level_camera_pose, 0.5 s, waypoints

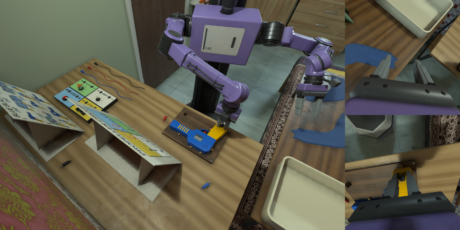R 239 649 469, 0 100 0, 82 0 -57, 24. L 592 572 484, -3 79 -61, -100 0 5, 61. Base. Camera 707, 1 78 63, 100 -1 0
R560662367500600500582500443024 L648643371497579439400500505061 B500500500

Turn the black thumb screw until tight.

R560662367500600500563500422000
